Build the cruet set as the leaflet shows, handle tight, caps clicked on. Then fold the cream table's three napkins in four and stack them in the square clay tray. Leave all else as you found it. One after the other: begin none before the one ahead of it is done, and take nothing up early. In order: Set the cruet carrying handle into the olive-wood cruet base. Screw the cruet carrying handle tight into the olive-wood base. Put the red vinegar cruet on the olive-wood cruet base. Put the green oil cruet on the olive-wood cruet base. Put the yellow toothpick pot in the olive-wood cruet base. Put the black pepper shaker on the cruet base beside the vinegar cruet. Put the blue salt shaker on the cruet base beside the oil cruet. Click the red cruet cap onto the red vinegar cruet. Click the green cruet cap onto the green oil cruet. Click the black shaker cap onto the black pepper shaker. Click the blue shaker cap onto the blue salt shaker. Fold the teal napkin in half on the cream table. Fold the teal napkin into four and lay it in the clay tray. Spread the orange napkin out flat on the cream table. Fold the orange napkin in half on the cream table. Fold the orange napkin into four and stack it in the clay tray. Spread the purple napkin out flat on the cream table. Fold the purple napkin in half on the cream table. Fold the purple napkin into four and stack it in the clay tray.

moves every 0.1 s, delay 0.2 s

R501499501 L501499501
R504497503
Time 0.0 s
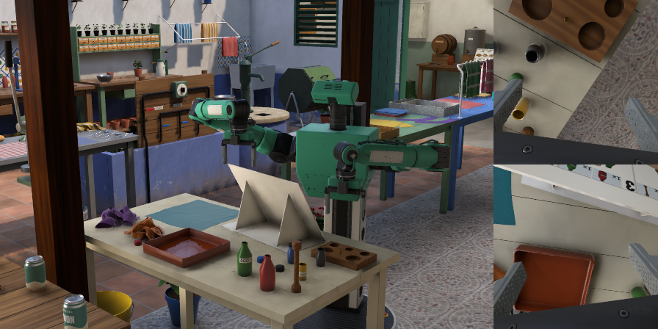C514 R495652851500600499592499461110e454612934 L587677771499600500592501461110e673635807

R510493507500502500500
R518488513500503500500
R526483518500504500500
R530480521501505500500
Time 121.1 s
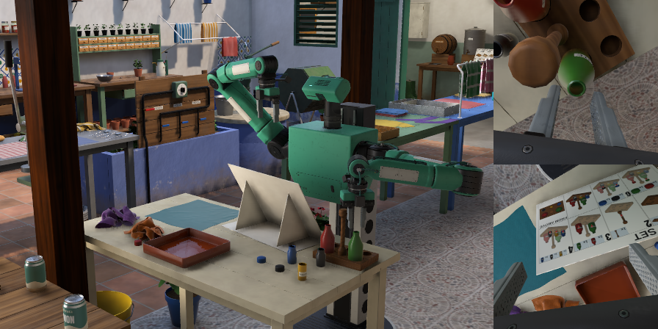C514 R524611879503600502551500414110e474578955 L598689778500600500599500511033e691648775

R500477502e500479499 L500477501e499479499
R500479501e499479499 L500479501e499479499
R500479501e499479499 L500479502e499478499
R500479502e499479499 L501478502e499478499
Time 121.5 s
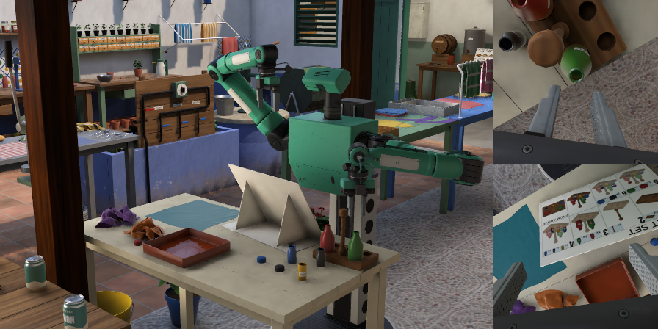C514 R524601879503600502551500414110e474569955 L598679778500600500599500511033e690638775

R500478502e500479499 L500477501e499479499
R500479502e500479499 L500478501e499479499
R500478501e500479499 L500478501e499479499
R500478502e499479499 L500478501e499479499
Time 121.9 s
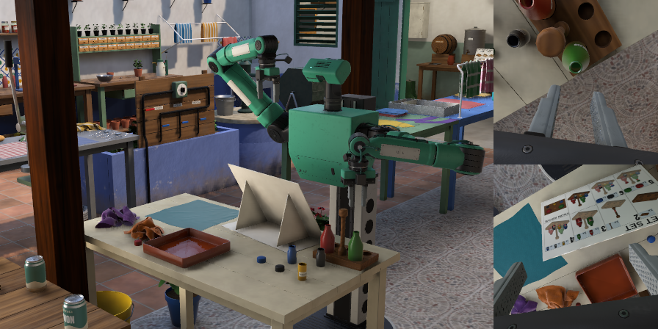C514 R524592879503600502551500414110e474560955 L598670778500600500599500511033e691629775

R501478502e499479499 L500477502e499478499
R501479502e499479499 L500478502e499478499
R500479502e500479499 L500478502e499479499
R500479502e499479499 L500478501e499479499
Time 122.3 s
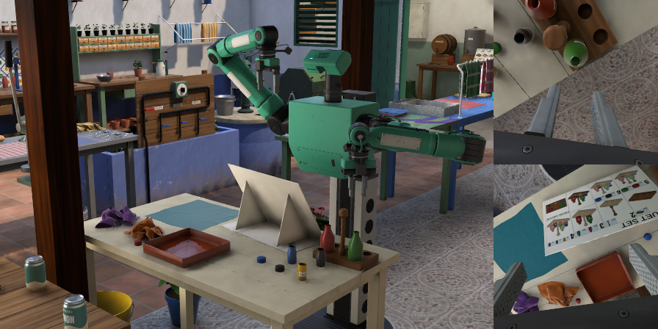C514 R524583879503600502551500414110e474551955 L598661778500600500599500511033e691620775

R500482502e499479499 L500481501e499479500
R500487501e498483500 L500487501e500482500
Re499491499
R500498502
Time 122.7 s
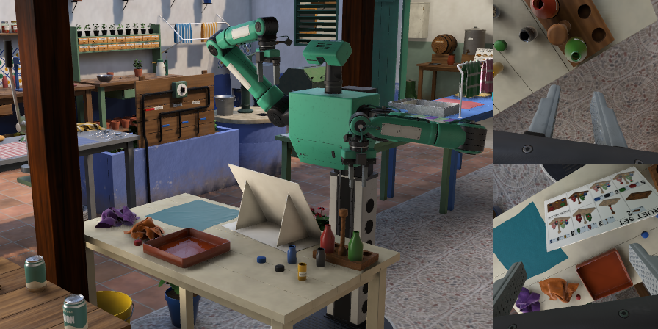C514 R524575879503600502551500414110e474542955 L598653778500600500599500511033e691611775

hold
hold
hold
L501498502
B500493500
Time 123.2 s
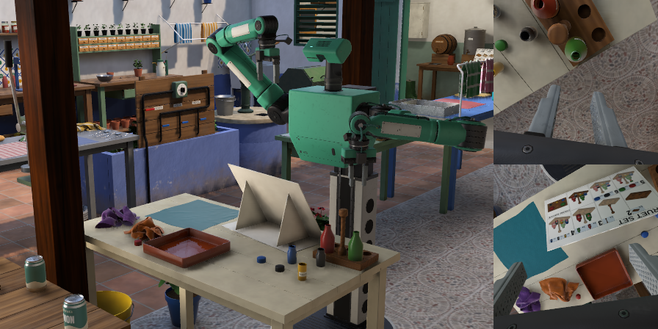C514 R524575879503600502551500414110e474540955 L598653778500600500599500511033e691609775

B500479500
B500463500
B500451499
B500446499
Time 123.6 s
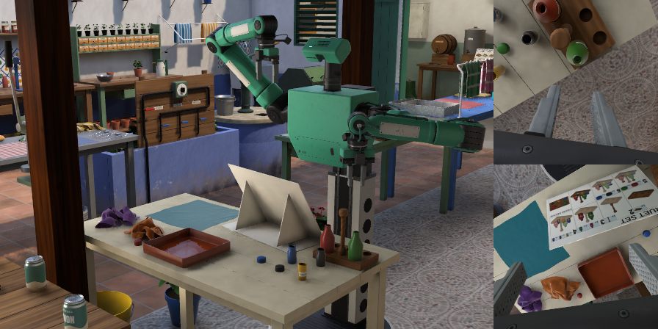C514 R522574881502600503551501414110e471540957 L596653780499600501599501511033e688609777

B500448499
B500458500
B500473500
hold
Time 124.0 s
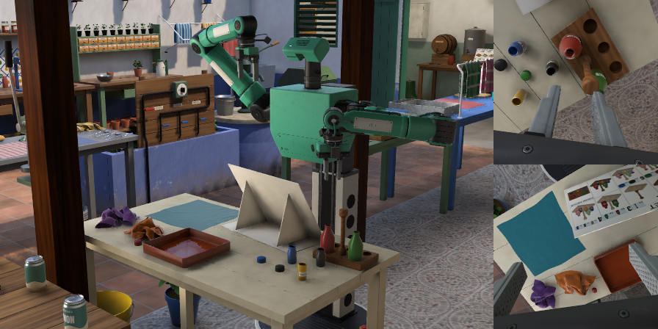C514 R502575899503600502550500414110e456540972 L577652797500600500599500510033e672609791

hold
hold
hold
hold
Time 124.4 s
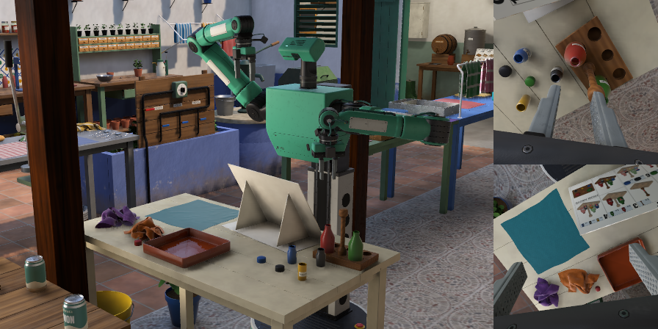C514 R501575900503600502550500414110e451539976 L575653798500600500599500511033e668609796

hold
hold
hold
L500500498500503500500
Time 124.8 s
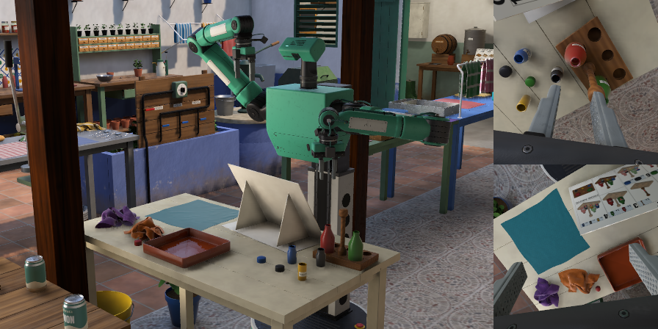C514 R500575901503600502550500414110e451540977 L575653799500600500599500510033e667609796

L497500496500507500500
L495500493499512500500
L493501490499515501500
L493501488499517501500
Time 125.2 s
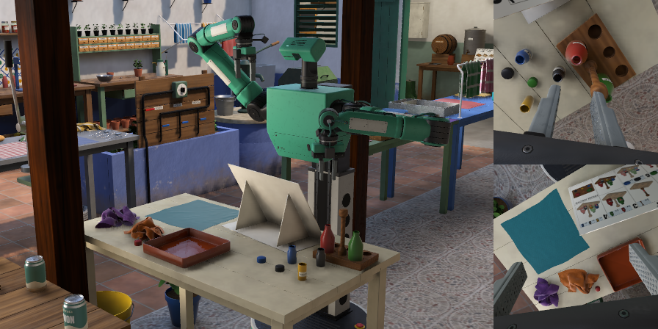C514 R501575900503600502550500414110e451539976 L574653797500600500600500504033e667609796

L493501487499518500500
L493501487499518500500
L492502488499518501500
L492502488499518501500
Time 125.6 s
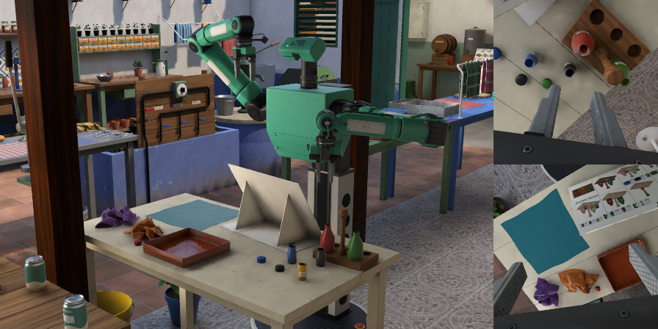C514 R501575901503600502550500414110e451539976 L571654792499600499598501479033e665609794

L493501487499518501500
L493501487499518500500
L493501487499518500500
L492502488499519501500
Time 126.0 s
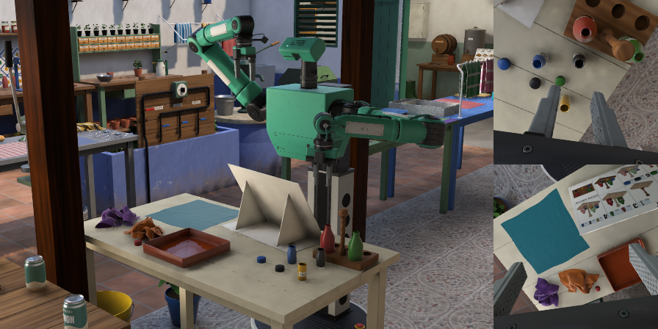C514 R501575901503600502550500414110e451539976 L568655786498600498589501454033e662610793

L492502488499518501500
L493502488499518500500e492499496
L493503488499518500500e492497496
L493504489499518501500
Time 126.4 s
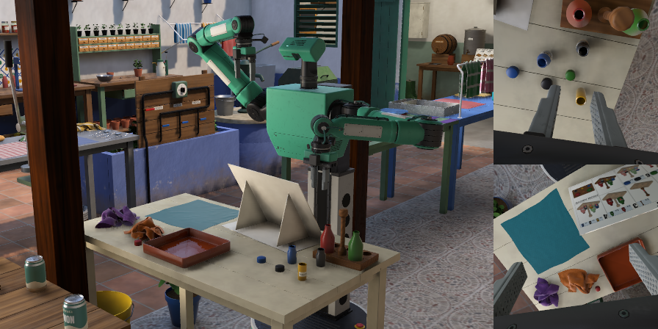C514 R501575901503600502550500414110e451539976 L565656780497600498574501432033e659610791

L494504489499518501500
L494505489499518501500
L493506489499518501503
L493508489500518501500
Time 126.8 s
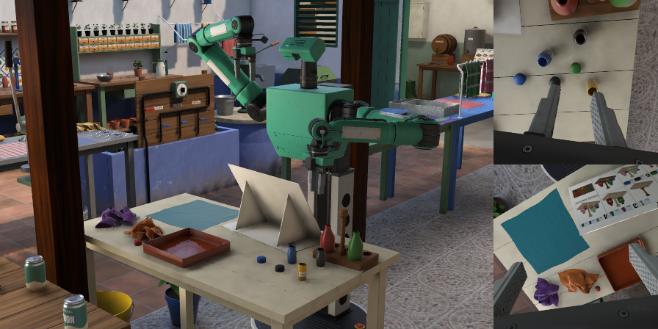C514 R501575901503600502550500414110e451539976 L562658775496600498553500415033e657610790

L493509489500519502500
L494510489500518502500
L494510489500518502500
L494511490500518502500
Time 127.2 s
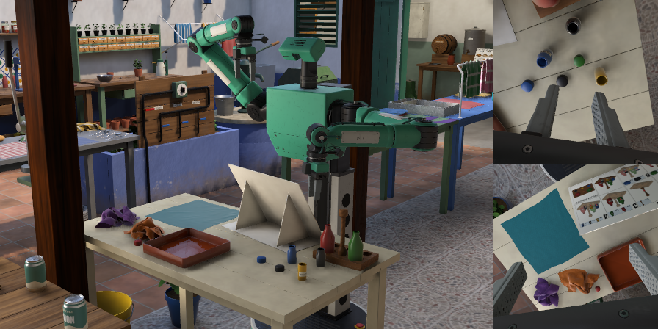C514 R501575901503600502550500414110e451539976 L559662769493600499528501404036e655611788

L494512490500518502504
L495513491500518501500
L494513491500518502504
L495513491501518502500e493502497
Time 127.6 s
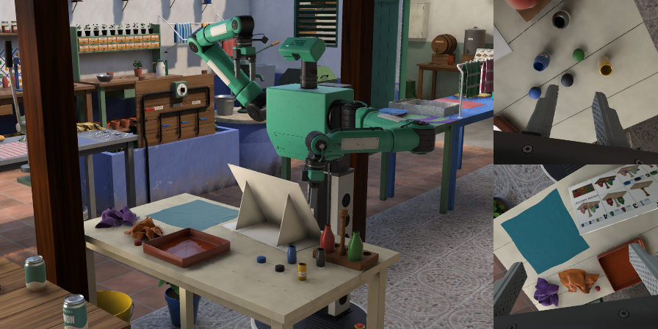C514 R501575901503600502550500414110e451539976 L557668764491600502502502400040e653613787

L495513491501518502500e490501496
L495513490500518502500
L494513490500518502503
L495513491500518502500
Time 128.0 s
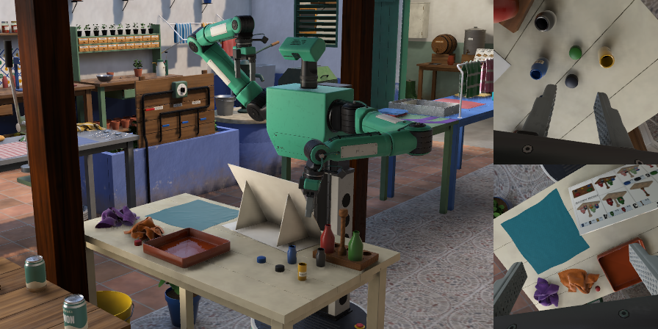C514 R501575901503600502550500414110e451539976 L555674760490599506476503403041e650614786

L495513491500518501500
L495514491500518501500
L495513491500518502503
L495513492500518502500
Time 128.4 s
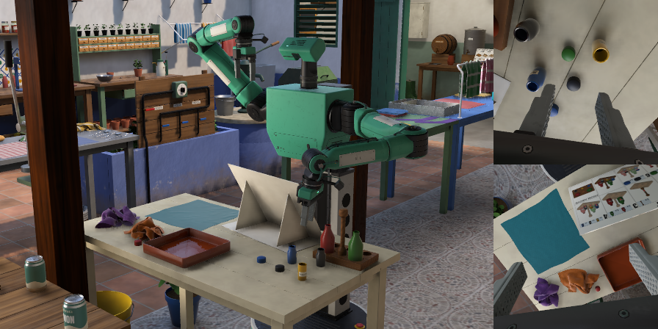C514 R501575901503600502550500414110e451539976 L553680755490599509451503413044e646617785

L496513492500518502500
L496513492500518502500
L496513493500518502503
L497514494500518502500e486503496
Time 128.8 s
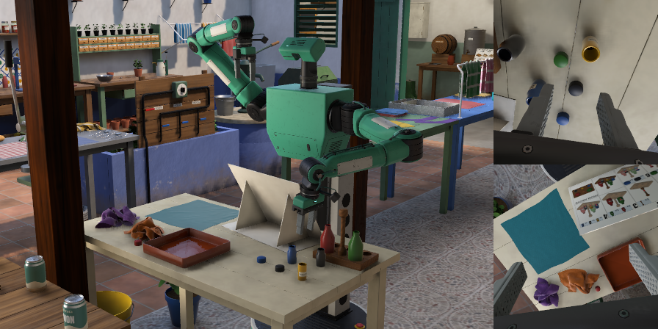C514 R501575901503600502550500414110e451539976 L551686751490599512430501429047e641619783

L497517495501518501500
L497524495501518501500
L498530496501518501500
L499531499501517501500
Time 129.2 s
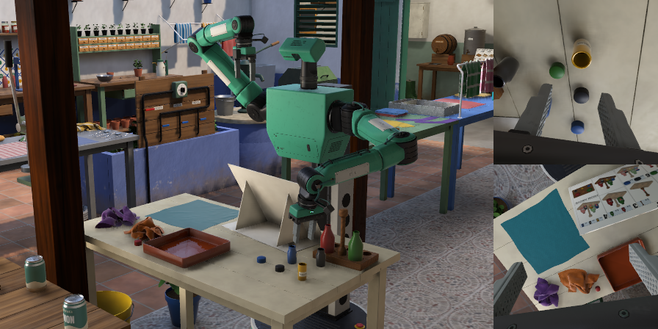C514 R501575901503600502550500414110e451540976 L549693748491598516414500449050e637621782

L500527501501515501500
L501521502501511501500
L501514501501507500500
L500506501500504500500
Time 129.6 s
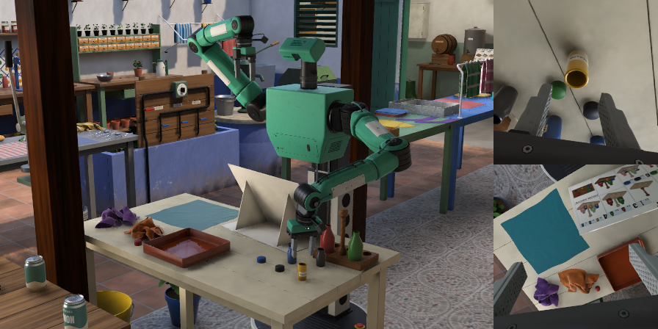C514 R501575900503600502550500414110e451540976 L549706747494598519404500471050e631627782

hold
hold
hold
L501501501
L500505501500500500496
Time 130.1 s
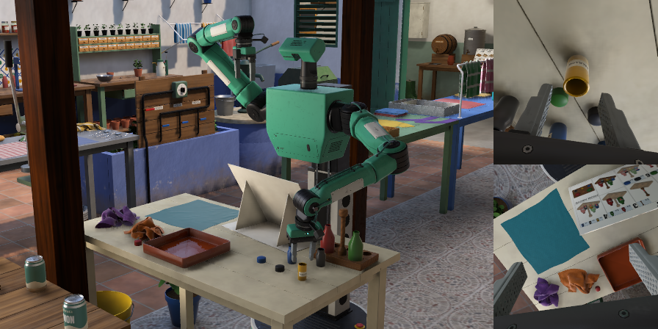C514 R501575901503600502550500414110e451540977 L549709747495598520403500476050e629629782

L500510502
L499513502
L499513502
L499512502500499500497
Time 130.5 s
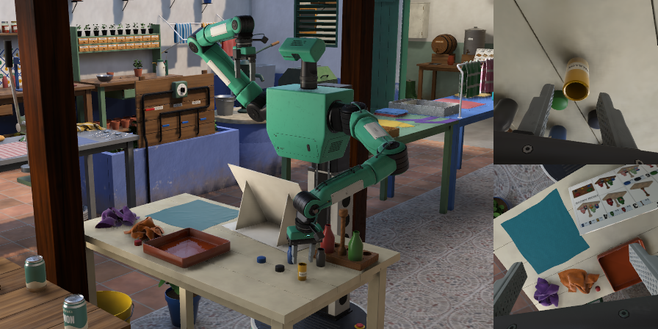C514 R501575901503600502550500414110e451540976 L549711747495598520403500476046e629630782

L500509501
L500506501
Le495498499
hold
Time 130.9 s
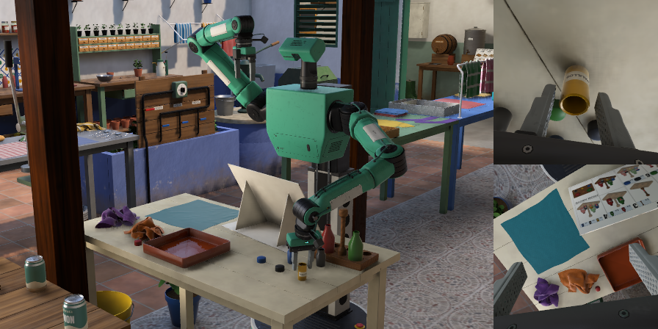C514 R501575901503600502550500414110e451540976 L549717747495598520403500475043e627633782

hold
hold
L500499501500500500460
L500499501500500500460
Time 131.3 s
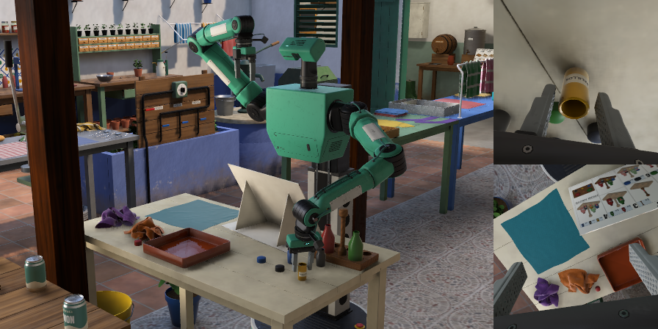C514 R501575901503600502550500414110e451539977 L549717747495598520403500475043e627632782

L500499501499500500460
L500498501499500500490
L501498501500500500490
L501499501500500500490
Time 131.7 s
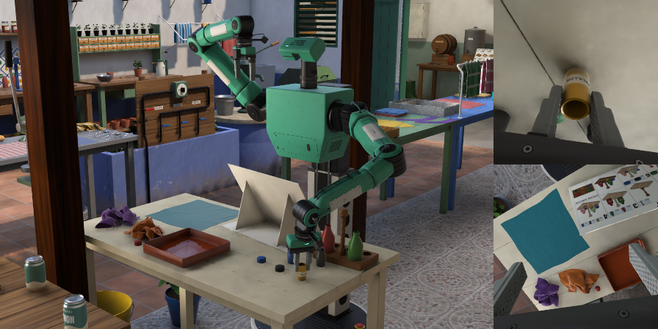C514 R501575901503600502550500414110e451539977 L549718747495598520403500475029e627632782

hold
hold
hold
hold
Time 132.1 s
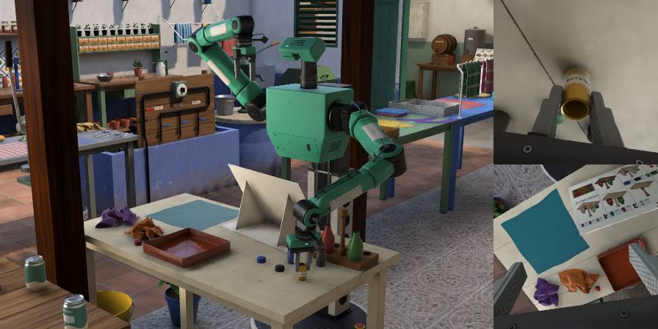C514 R501575901503600502550500414110e451539977 L549718747495598520403500475029e627632782

L500490502500498500500
L500480503500495500500
L500468503500491500500
L501460504500489500500
L501454503500488500500
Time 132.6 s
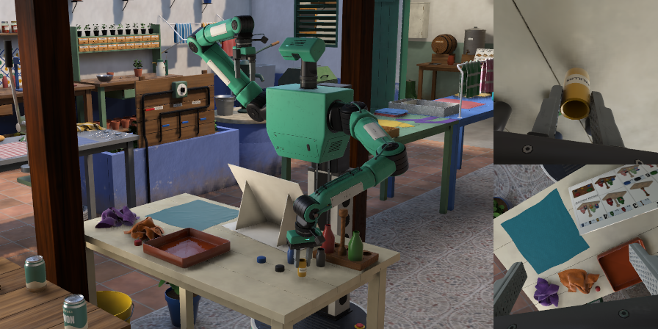C514 R501575900503600502550500414110e451539977 L549713748494598520404500470029e629630782

L501452504500487500500
L503452507500486500500e514482501
L507455510500485500500e519480503
L509464511501484500500e519485504
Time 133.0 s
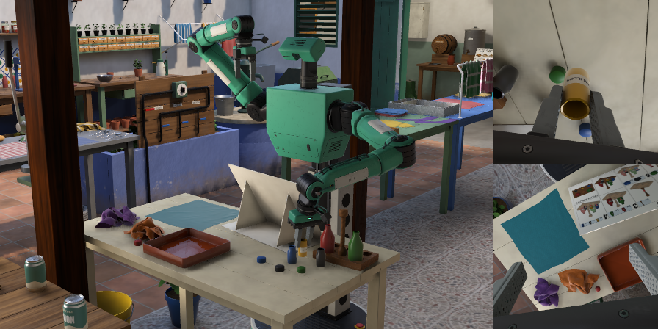C514 R501575901503600502550500414110e451539977 L549694749490598518412500453029e635624782

L510474512501483500500
L510480512500482500500
L511483513500481500500
L512484515500481500500
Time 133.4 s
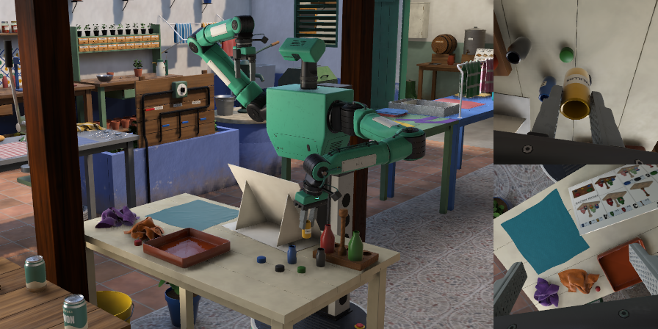C514 R501575901503600502550500414110e451540976 L552681753486598516423500436029e644618784

L514485516500482500500
L515485516500482500500
L515486516501482500500
L514486516500482500500
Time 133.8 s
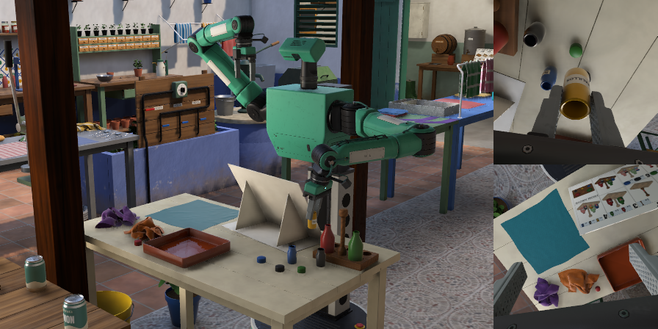C514 R501575901503600502550500414110e451540976 L558674759482598511446499416029e653616788

L514486517500481499500
L515486517500481499500
L515486517500482500500
L515487516500482500500
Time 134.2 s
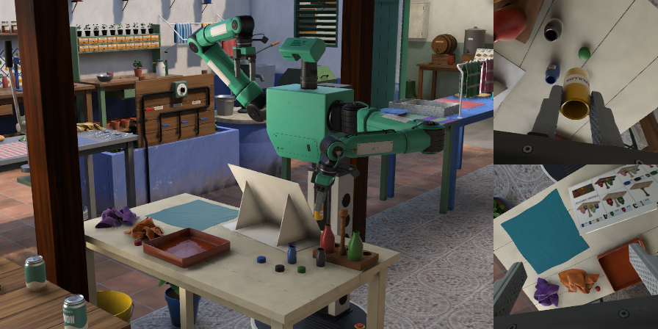C514 R501575901503600502550500414110e451540976 L564669765480598506471500404029e662614793

L516488516500482500500
L516489517501482500500
L516491518500481500500
L517492519500481500500
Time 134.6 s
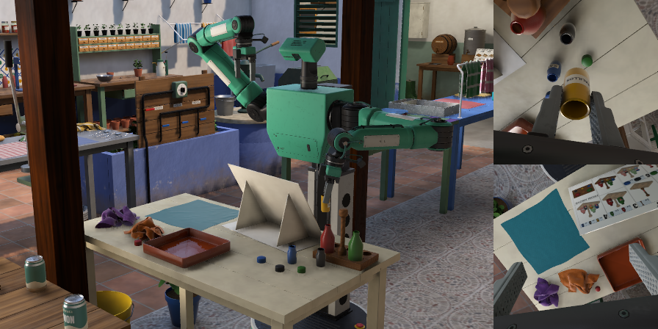C514 R501575901503600502550500414110e451540976 L570665771479598501494499400029e670613798

L518494520500482500500
L519495521501482500500
L520497521500482499500
L520498521500481499500
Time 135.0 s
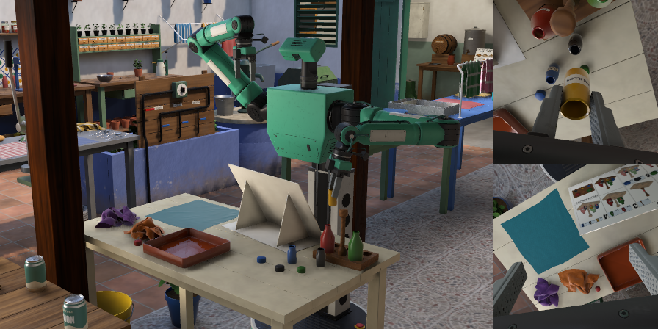C514 R501575901503600502550500414110e451540976 L578662779479598495524500403029e678612805

L519498521500481500500
L519498521500482500500
L519499521500482500500
L519500521500482500500
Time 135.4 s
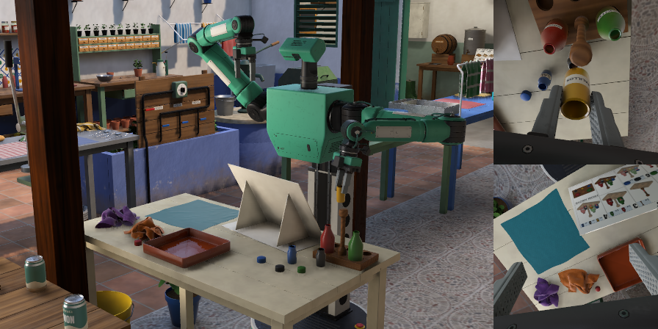C514 R501575901503600502550500414110e451540976 L586661788482598489549500413029e686611812

L519501520500482500500
L517506519501483500500e513501516
L515514516501486499500e510501513
L509527511500492499500e506500507
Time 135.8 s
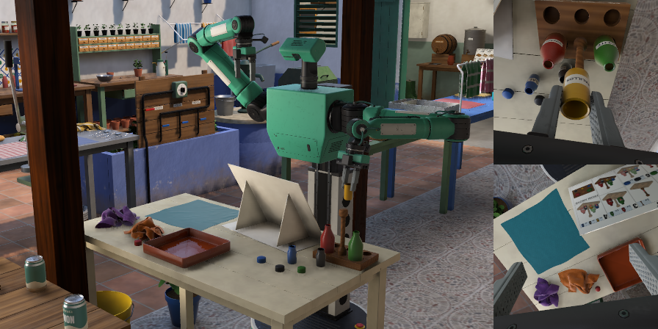C514 R501575901503600502550500414110e451540976 L594662796485598485570500429029e693610821

L505539507500497500500e502498502
L502545504e497499496
L501545502
L500542502
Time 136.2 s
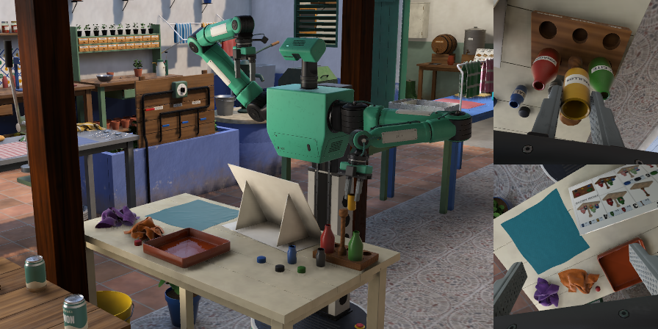C514 R501575901503600502550500414110e451540976 L597673799487598484577500437029e695611825

L500537502
L500527501
L500518502
L500508502
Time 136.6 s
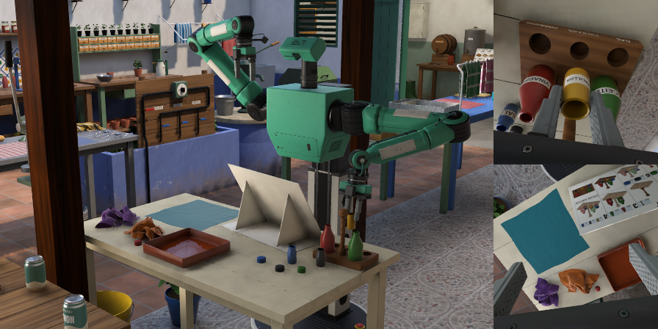C514 R501575901503600502550500414110e451539976 L597693799487598485577500436029e693610821

L500502501
hold
hold
L500499502
L500501501
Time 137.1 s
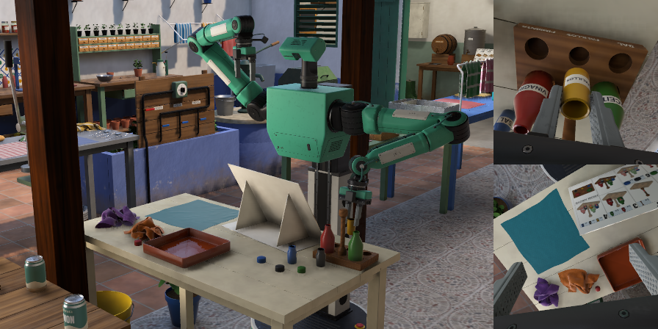C514 R501575901503600502550500414110e451539976 L597696799487598484577500436029e691610819

L500503501
L500504501
L501505501
L501505501
L501505500
